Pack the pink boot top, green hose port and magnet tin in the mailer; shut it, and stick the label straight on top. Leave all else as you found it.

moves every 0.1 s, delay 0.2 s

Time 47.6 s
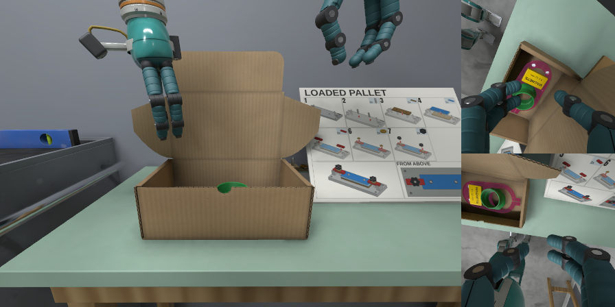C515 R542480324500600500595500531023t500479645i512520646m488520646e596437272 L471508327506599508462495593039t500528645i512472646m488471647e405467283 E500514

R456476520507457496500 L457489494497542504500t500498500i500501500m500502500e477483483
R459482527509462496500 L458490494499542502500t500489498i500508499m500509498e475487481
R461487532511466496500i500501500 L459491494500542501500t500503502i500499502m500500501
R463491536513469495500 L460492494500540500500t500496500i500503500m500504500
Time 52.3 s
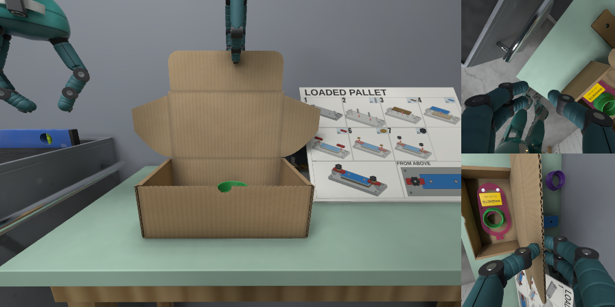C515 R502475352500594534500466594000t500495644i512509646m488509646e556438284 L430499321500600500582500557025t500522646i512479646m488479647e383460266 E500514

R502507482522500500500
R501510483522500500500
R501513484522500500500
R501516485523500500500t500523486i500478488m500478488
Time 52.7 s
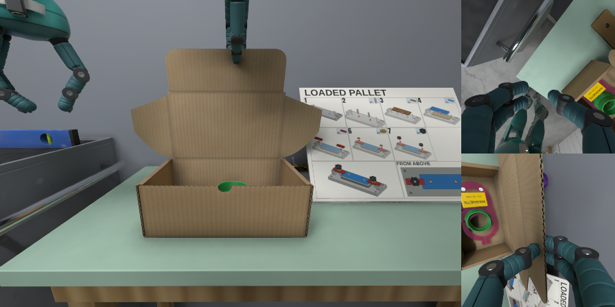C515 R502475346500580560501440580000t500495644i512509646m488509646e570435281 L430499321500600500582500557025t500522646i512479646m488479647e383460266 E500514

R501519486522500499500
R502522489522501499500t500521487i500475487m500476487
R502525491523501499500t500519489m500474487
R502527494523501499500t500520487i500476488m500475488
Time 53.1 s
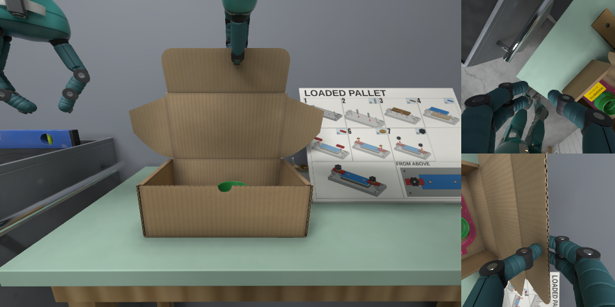C515 R502478340500554584501416554000t500498643i512512647m488512647e575434280 L430499321500600500582500557025t500522646i512479646m488479647e383460266 E500514

R502528496522501499500e477517512
R502526498522501500500e468511509
R502523499523501499500e460509507
R501522500521501499500e449504502
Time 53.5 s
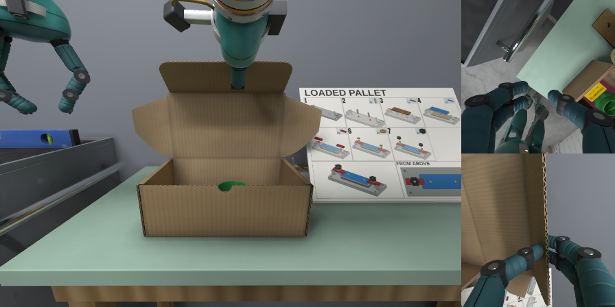C515 R502486336500522598501402522000t500499642i512512647m488512647e568440284 L430499321500600500582501557025t500522646i512479646m488479647e383460266 E500514

R502521501519501499500t500519488i500480491m500480491e441502497
R502516502514501499500t500508495i500492497m500491497e455505496
R502514502507501499500t500500499i500501500m500501500e475509499
R502511502502501500500t500499500i500502500m500502500e485507499
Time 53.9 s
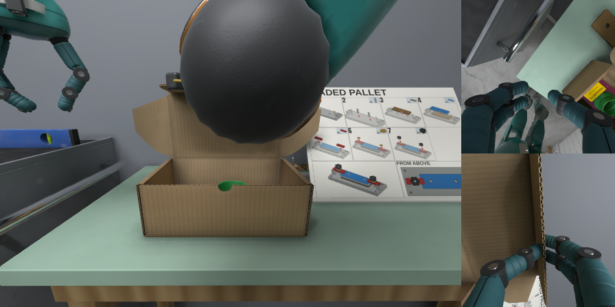C515 R502493335500489599501401489000t500498643i512512646m488512647e548441285 L430499321499600500582500557025t500522646i512479646m488479647e383460266 E500514

R501513502t500498500i500503500m500503500e489507500
R501511502t500496500i500502499m500502499e490505499
R501511502t500485501i500508499m500508499e490505499
R501511502t500483502i500510499m500509499e490505499
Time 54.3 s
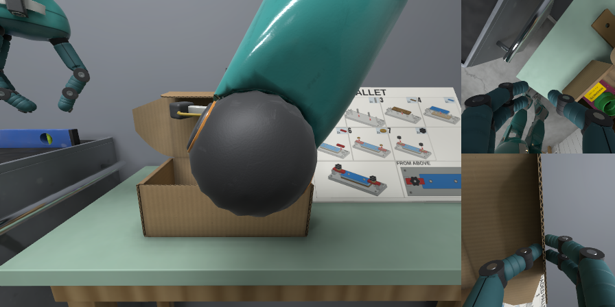C515 R502498335500482598501402482002t500497643i512516647m488516648e540444284 L430499321499600500582500557025t500522646i512479646m488479647e383460266 E500514

R501511502500501499500t500485502i500509499m500508498e490506499
R501511503i500505499e490506499
R501513505t500495501e490508499
R501514507i500498499m500497499e491508500
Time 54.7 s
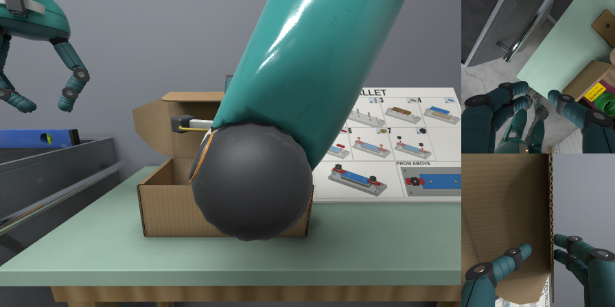C515 R502502335500482598501402482030t500481645i512528647m488528647e536446284 L430499321500600500582500557025t500522646i512479646m488479647e383460266 E500514

R501512509i500496499m500495499e491508499
R501513510i500495499m500493499e491508500
R501510510i500494500m500492500e491506499
R501503501i500493500m500492500e489498495
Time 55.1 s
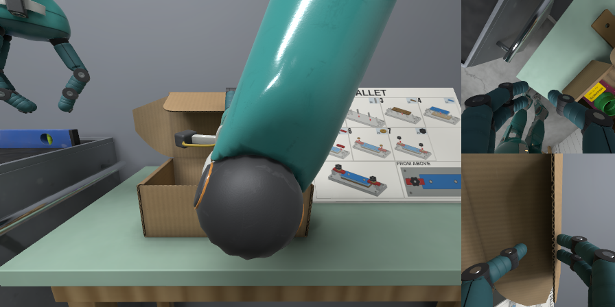C515 R502507338500482598501402482038t500476645i512532646m488532646e532449284 L430499321500600500582501557025t500522646i512479646m488479647e383460266 E500514

R501490490i500492500m500491500e486485489
R500485480m500492499e481479484
R500487475t500502500i500498500m500497500e477479481
R502486471498501502500t500505499i500498500m500497499e480478480
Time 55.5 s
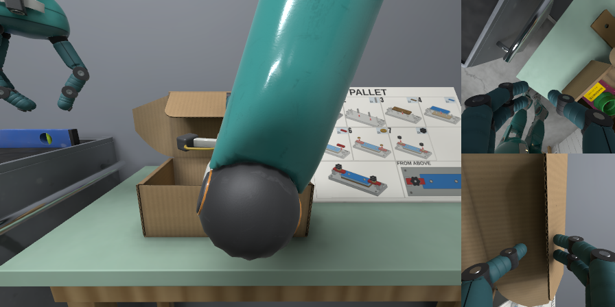C515 R502507338500482598500402482034t500476646i512527646m488527647e527447281 L430498321500600500582500557025t500522646i512479646m488479647e383460266 E500514

R506486468496501505500t500511496i500494498m500494498e494477486
R515486473490503512500t500515494i500490497m500489497
R525484482483504521500i500490497m500490497 L500499500500501500500
R531485489478504527500t500492503i500501502m500502502 L502498500500508500500
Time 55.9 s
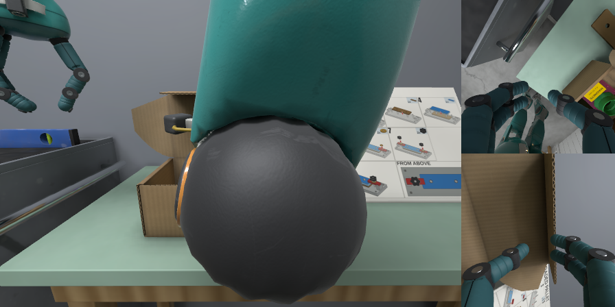C515 R503501325501486599504401486025t500481644i512523646m488523646e520437274 L430499321500600500582500557025t500522646i512479646m488479647e383460266 E500514

R533486492476504529500 L503496501500518500500e501491499
R532487493475505529500 L503493502500529499500e502488499
R530488493476504528500 L503490501500535499500
R530487493477504528500 L504490502501538499500
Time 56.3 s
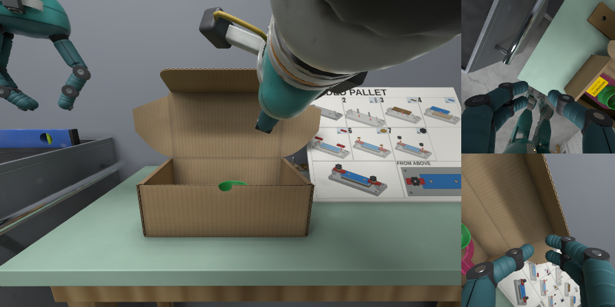C515 R516495319506519598540409515019t500483644i512519646m488519646e548419272 L431498321500600500589500545025t500522646i512479646m488479647e383458266 E500514

R531488494477504527500e594497456 L505491504502539499500e503493501
R531488495476503527500e587508449 L505492507504539497500e501492499
R532488495475503528500 L505493511507539494500e499498498
R530490499477500526500e570533453 L505496514508536492500
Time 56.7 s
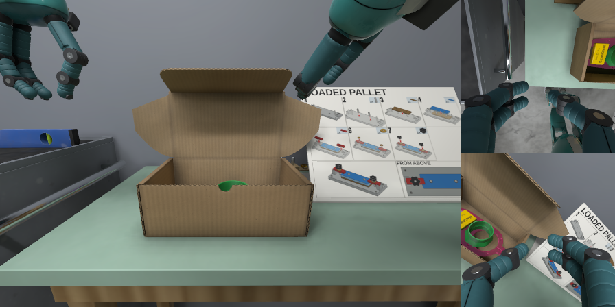C515 R529491316497553585573443538026t500478645i512521647m488521647e589413257 L433494323501600501600499491025t500522646i512479646m488479647e384455267 E500514

R524495510482492519500e551539471 L505499515508528492500
R520499520487487513500e531535488 L505501516508522491500
R518499524490485509500e518526498 L504500516509520491500
R514502527494482505500e508521510 L503501516509519489500
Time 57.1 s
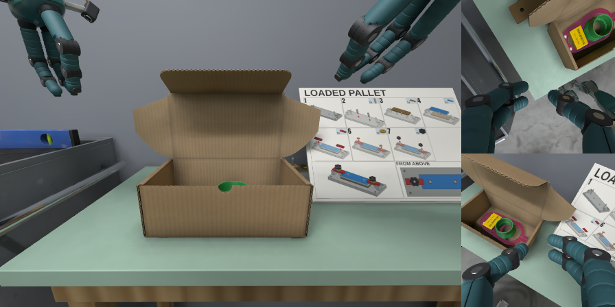C515 R542488316472572563585487552026t500478645i512521647m488521647e618426239 L435492328513599508582494443025t500522646i512479646m488479647e384457266 E500514

R509505531498479502500e501519521 L505501518510519487500
R506508534500477501500e496521529 L505504521510518487500e499519503
R507507537501475501500e492525535 L505504523511519486500e500513503
R508508539501473500500e486527542 L506505524512520485500e504521507
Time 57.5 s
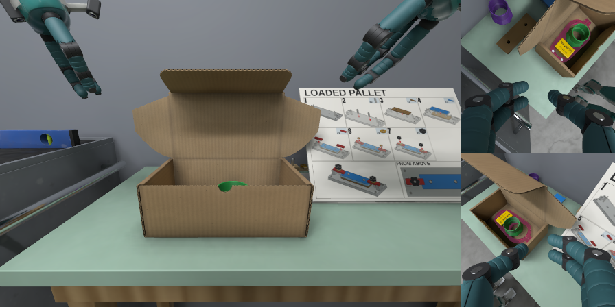C515 R548488327452575546569500572026t500478645i512521647m488521647e623436243 L438492336532593514560492420025t500522646i512479646m488479647e382461266 E500514

R507507539501474500500 L506503524512520484500
R506507535501477501500 L505505521510517486500
R505505528501483501500 L504502516508513490500
R503503515501491500500 L502501508504507495500
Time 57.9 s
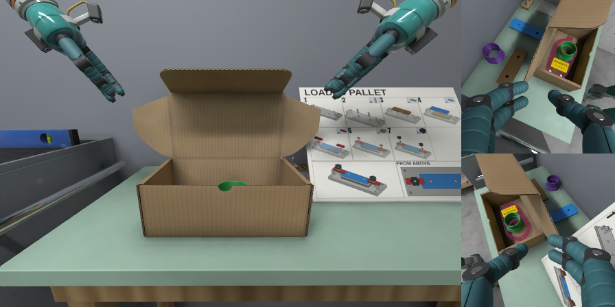C515 R551492343438574524537500593026t500478645i512521647m488521647e616446260 L441493346557581515532496405025t500522646i512479646m488479647e384470269 E500514

hold
hold
R501500500 L500501499
R499503502 L502504501
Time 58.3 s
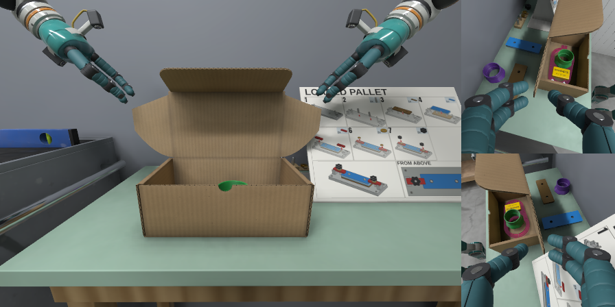C515 R552493350434574514521500598026t500478645i512521647m488521647e609451269 L442494350566574513520500402025t500522646i512479646m488479647e388473272 E500514

R494512504 L509512502501500500500
R489520505501500500500 L515518502502499500500
R487520505 L516520502
R488517504 L515517502
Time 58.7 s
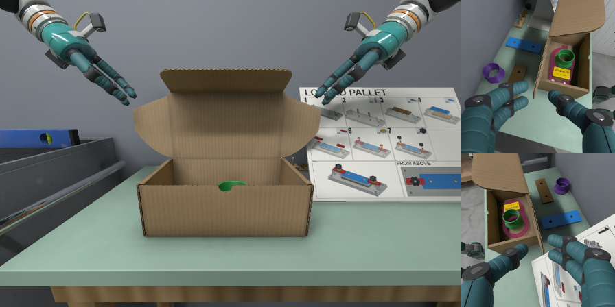C515 R551495351434574515522500598026t500478645i512521647m488521647e609452270 L444496350566574514520500402025t500522646i512479646m488479647e388474272 E500514

R488515503 L513516502
R490511502 L510512503
R495506501 L505506502
hold
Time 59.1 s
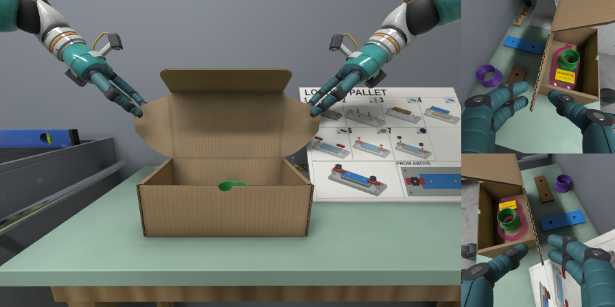C515 R546503353434574515521499598026t500478645i512521647m488521647e607456273 L451504351566574515521502402025t500522646i512479646m488479647e389479273 E500514

R500500500
Rt500504500i500495500m500494500 Lt500495500i500504500m500505500
hold
Rt500504500i500494500 Lt500495500i500504500m500505500
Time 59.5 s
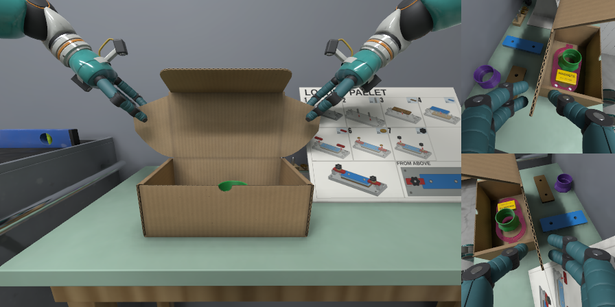C515 R545505353434574515521499598026t500478645i512521647m488521647e606457273 L452505352566574515521502402025t500522646i512479646m488479647e389479273 E500514

Rt500504500i500494500m500494500 Lt500495500i500504500m500505500
Rt500504500i500494500m500494500 Lt500495500i500504500m500505500
Rt500504500i500494500m500494500 Lt500495500i500504500m500505500
Rt500504501i500494500m500494500 Lt500495500i500504500m500506500
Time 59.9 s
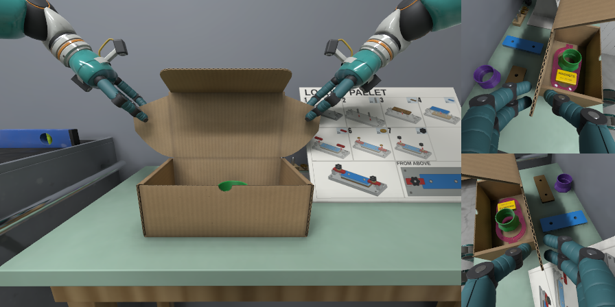C515 R545505353434574515521499598014t500483645i512514647m488514647e606457273 L452505352566574515521502402013t500515646i512484646m488485647e389479273 E500514

Rt500504501i500494500m500494500 Lt500495500i500504500m500506500
Rt500505500i500494500m500494500 Lt500495500i500504500m500506500
Rt500506499m500498499 Lt500499500i500505500m500501499
Rt500508496i500494497m500493496 Li500505500
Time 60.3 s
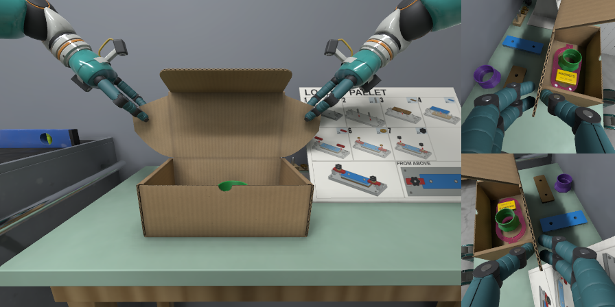C515 R545505353434574515521499598003t500488646i512507647m488508647e606456273 L452505352566574515521502402003t500510646i512488646m488490647e389479273 E500514

Rt500518490i500487493m500484492 Li500505500
Rt500527483i500480488m500477487 Lt500497499i500501500m500503499
Rt500527483m500476487 Lt500486493i500508496m500512495
Ri500481489 Lt500476486i500516491m500520491
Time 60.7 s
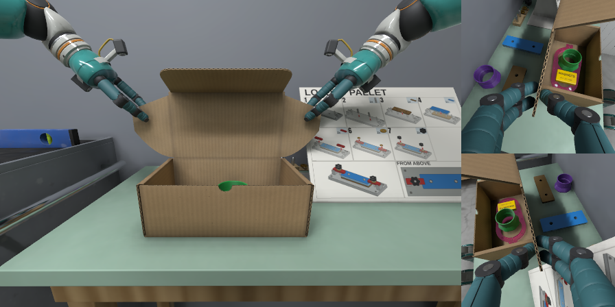C515 R544505353434574515521499598000t500490645i512504646m488507647e606457273 L452505352566574515521502402001t500510646i512493647m488490647e389479273 E500514

Rt500526484 Lt500472482i500520488m500524488
Lt500473483m500523488
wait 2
R499501494501509499500e510489489 L501501494500491500500t500474484
R496502488501519499500e518481480 L503501488500482501500
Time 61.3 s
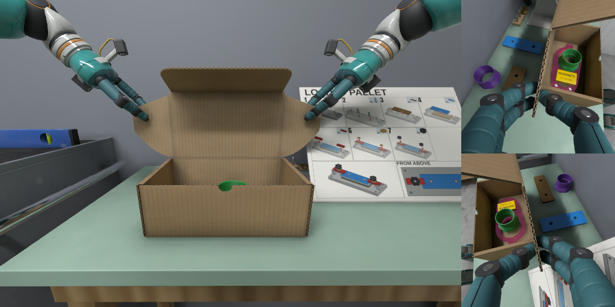C515 R544505353434574515521499598000t500491645i512504646m488506646e606456273 L452505352566574515521502402000t500507645i512494646m488492646e389479273 E500514

R495502483500523500500e518478476 L504501483500477500500
R494503484500524500500 L506502484500476499500
R492503485500524500500 L507502485500476500500
R492504486500523501500 L508503486500477499500
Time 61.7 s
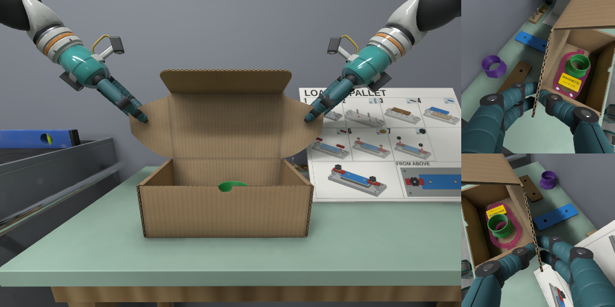C515 R544505349442574533547497588000t500491644i512503646m488507646e612450266 L453506347559574533546502411000t500507645i512494645m488491646e381479266 E500514

R492504488500519501500 L508503489501481499500
R492504492500515500500 L507502492501486499500
R493503494501513500500 L506502495500488500500
R494503495501512500500 L506502495500488500500
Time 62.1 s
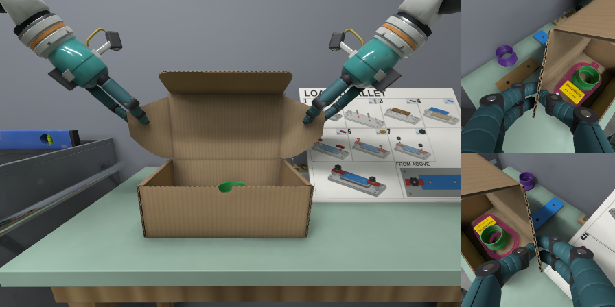C515 R541505344453572551572497570000t500492644i512504646m488507646e612438260 L455506342547572551571503430000t500507644i512494645m488492646e375475260 E500514

R494504495500512500500e480479501 L506502495500488499500
R493504495500513500500e491494504 L507503495501487499500
R492504495500513500500e501507506 L507502496501487500500
R492503497501514500500e503512509 L508502496500486500500
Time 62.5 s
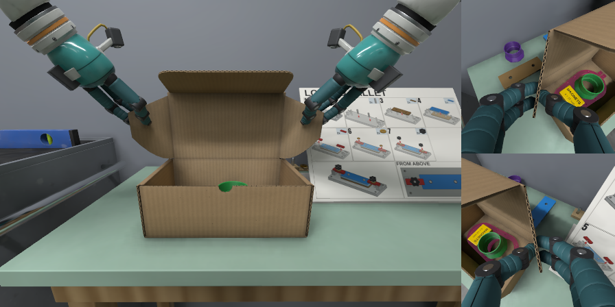C515 R539505341462571559583497556000t500492644i512504646m488507646e604426259 L458506339538571559582503443000t500506644i512494645m488492646e375473259 E500514

R491503496501518500500 L510502495500482499500
R487503496501523500500 L513502495501478499500
R485502497502525501500 L514502497501476499500
R485503498502525501500 L515503498501475498500
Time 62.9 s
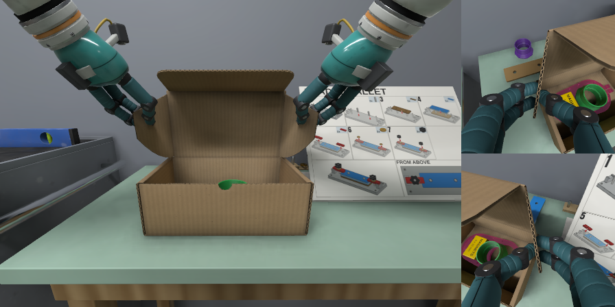C515 R535505338477570568594498534000t500492644i512504645m488506646e604428262 L461506337523570567594502465000t500506644i512494645m488492646e378474264 E500514

R485504498503525502500 L515504497503475498500e536506528
R486506497505523502500 L513506496505477499500
R491510493511516501500 L509510493510484499500
R496515489516508500500 L504514489515491500500
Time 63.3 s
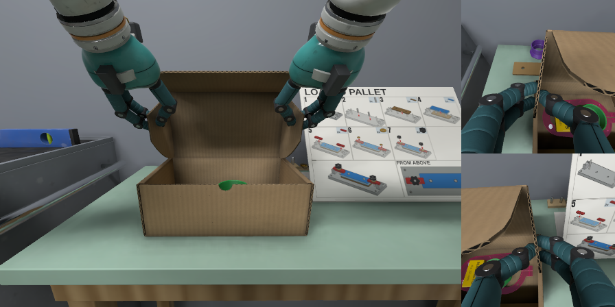C515 R530506337501567574600501498000t500492644i512504646m488506646e591429271 L467507335500566575600499500000t500506644i512494645m488492646e391478275 E500514

R499516489518503500500 L501516488518496500500e503513500
R499516490517501500500 L502516489517499500500e503500501
R499513493513500499500 L506514491513501500500e511473509
R499511496510500499500 L504511494509500501500e519447513
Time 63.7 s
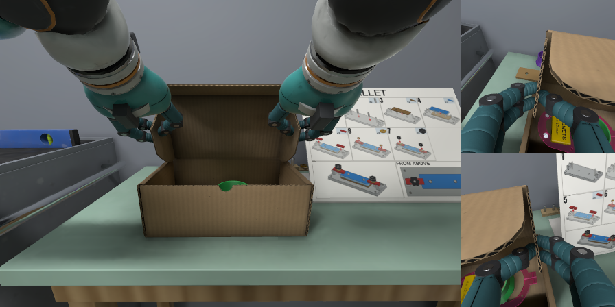C515 R528511332509548587599504487000t500491644i512504646m488506646e581434278 L468512330492548587599495511000t500506644i512494645m488492646e397484279 E500514

R500508498508500500500e486512509 L501509496507500500500e529437512
R500507498508500500500e485509507 L502510496506500500500e540440512
R500509497508500500500e483512509 L498510497507499501500e552445511
R499510496511500500500t500525485i500480489m500476486e479519511 L496511497510498501500e572453509
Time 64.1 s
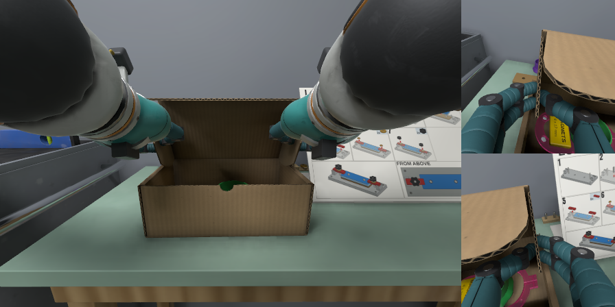C515 R528515329509535593599506488000t500491644i512504646m488506646e575441283 L470515327494535594599493509000t500506644i512493645m488492646e404465283 E500514

R500514494514500499500e466524512 L497515495514498501500e581476509
R500516494516501499500e454522510 L498515496516499501500e571504508
R499515495515500500500t500522488i500483491m500480489e452523507 L498515496516499501500t500478487i500518491m500519490e553522507
R498510496510500500500t500509496i500492497m500491496e469517503 L499510498511499501500t500491496i500508497m500508497e531520504
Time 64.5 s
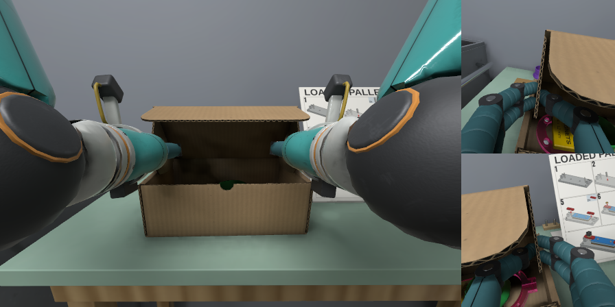C515 R528520327509517598599507489000t500491644i512504646m488506646e565448287 L468520325493518598599492509000t500506644i512493645m488492646e432447287 E500514

Rt500499500i500501500m500501500e488508501 Lt500501500i500499500m500499500
Rt500498500i500501500m500502500 Lt500502500i500498500m500499500
R500501500500500500500t500497500i500503500m500503500 Lt500503500i500497500m500498500
Rt500497499i500503499m500503499 Lt500503500i500496500m500497500
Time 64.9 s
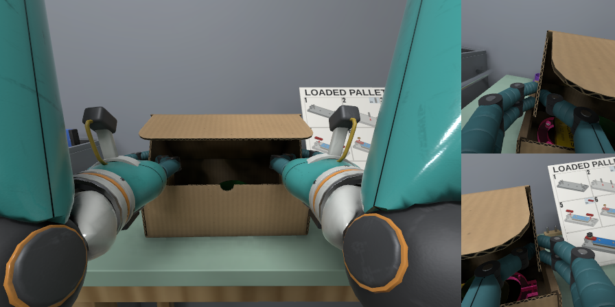C515 R528523326509505599599509490000t500490645i512506646m488507647e552455289 L468523324492506600599491508000t500508645i512492646m488490647e446454289 E500514

Rt500492500i500511499m500510499 Lt500509500i500491500m500492499
Rt500494501i500512500m500511500 Lm500492499
Rt500495501m500510500 Lt500507500i500494501m500493499
Ri500504501m500504501 L500500500m500498500
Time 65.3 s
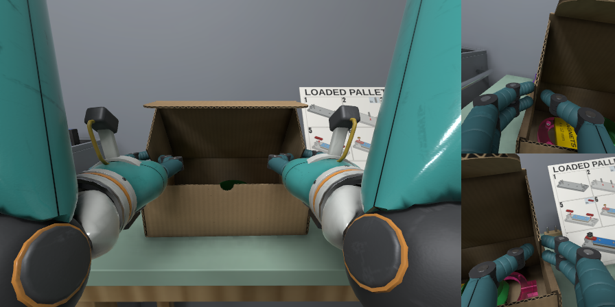C515 R528523326509505599599509491012t500484645i512513646m488514646e552455289 L468523324492505600599492508011t500514645i512486646m488485646e447454289 E500514

R500500499m500499500 L500500499
R499498489i500499500e488496498 L501497488e512497498
R498495477i500499500e472490494 L502494475e536489492
R504492473498504499500e466485491 L494492472498495501500e538485490
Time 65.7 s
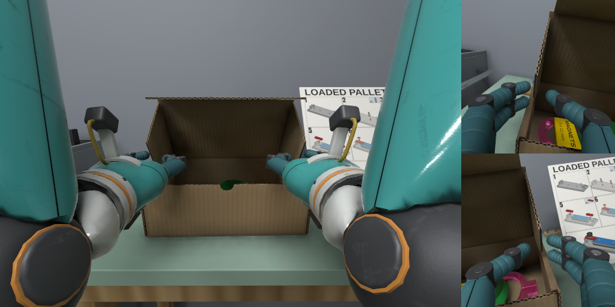C515 R528523325509505599599509490021t500481645i512519647m488520647e552455289 L468523323492505600599492508020t500519645i512482647m488481646e447454289 E500514

R514491475496510498500e474483491 L483491476495488502500e518485492
R527492486492518497500e500482495 L468491488490480502500e488477495
R539490498488525497500e526475496 L457488502485474502500
R542485510482523501500 L458482514478478497500
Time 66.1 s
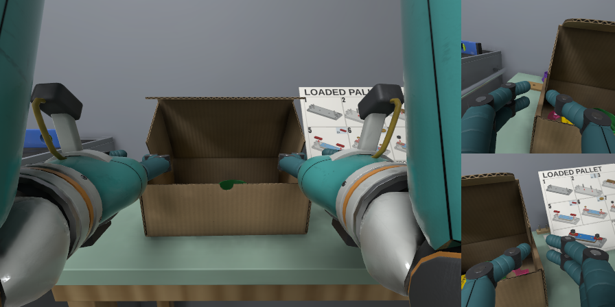C515 R532519314518509598598506481020t500481645i512518646m488518646e540449286 L463520312481511598598495520020t500519645i512482647m488481646e458448286 E500514

R535478520477515507500t500499500i500501500m500501500 L466473524474487491500t500502500i500498500m500499500
R527474522476505508500t500497500i500503500m500503500 L478469524473498491500t500510500i500490500m500490500
R522477521477496504500 L489471519472509495500t500518500i500482500m500482500
R519482519478489499500m500502500 L497473516473517499500t500521500i500479500m500479500e449471453
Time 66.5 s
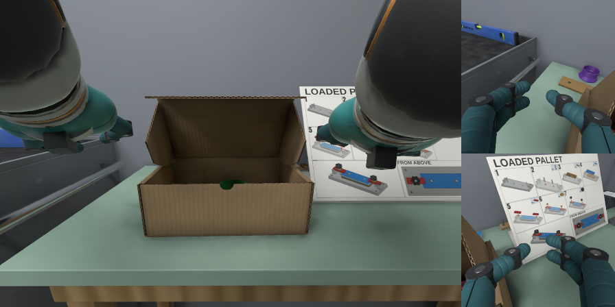C515 R549512320543537582589500454021t500481645i512519646m488519646e560431280 L445510320458542580589501546022t500520645i512481647m488481646e434426277 E500514

R514488514483483494500e550491472 L503476512477523502500e465481461
R509494508488478491500e548506481 L508480508479527504500e476487469
R507499505491476489500e545514484 L509483506480528506500e478497480
R506498505492477488500e540515484 L509482505482527506500e474509491
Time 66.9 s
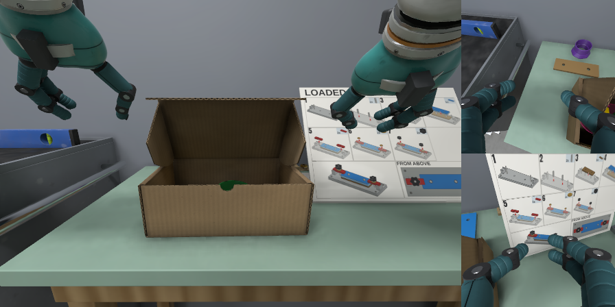C515 R556506327531558575595484473026t500478645i512521647m488521647e586419265 L445500325476570567597515518063t500541645i512461647m488461646e411412257 E500514

R506498505493477488500e536515483 L508482505483526506500e473518500
R506499505493477489500e534515481 L508484506482527506500e479522508
R506500504492476488500e532517482 L509484506480529506500e487526517
R506498504493477489500e527515482 L514482507480532505500e497523522
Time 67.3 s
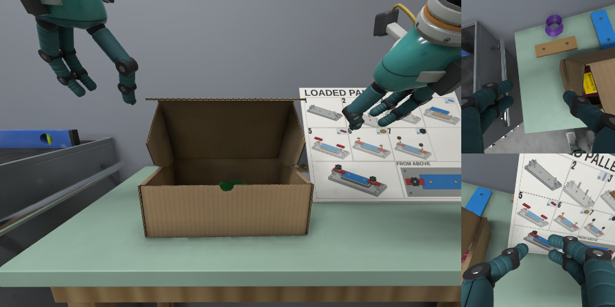C515 R559505329515563576594466510026t500478645i512521647m488521647e604425258 L449493327493585551594523474066t500542645i512459647m488459646e400415252 E500514

R505498504494480490500e520512486 L521484508478536502500
R504499503495486493500e513509491 L529491510477538499500
R502500502497493497500e507504495 L535497512478538494500
L538500513480536491500
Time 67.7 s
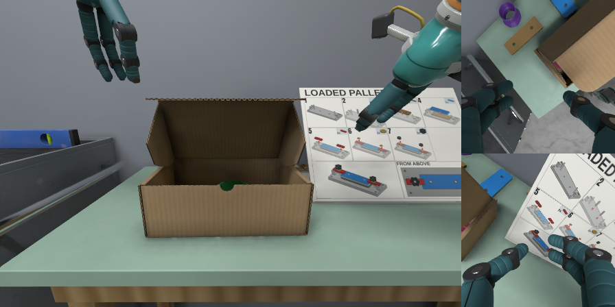C515 R561505330502569572579455541026t500478645i512521647m488521647e615431251 L457486330506598521568512428066t500542645i512459647m488459646e399424262 E500514

L534502512483530491500
L529503510486525492500
L525502509488522492500e551523523
L521502508490518494500
